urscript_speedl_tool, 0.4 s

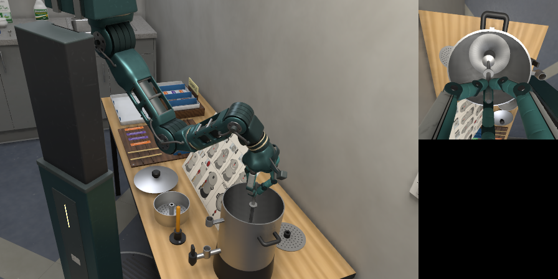R 174 649 790, 1 100 2, -100 1 3, 4, tips 0 -9 151, 9 5 151, -9 5 151. Base. Camera 1734, 3 52 85, 100 -6 0

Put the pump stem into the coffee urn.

speedl(in_tool([0.002, 0.000, 0.065, -0.03, 0.01, 0.00]), a=5)
rq_move(245)
set_thumb([0.000, 0.000, 0.000])
set_index([0.000, 0.000, 0.000])
set_middle([0.000, 0.000, 0.000])
set_base([0.000, 0.000, 0.000])
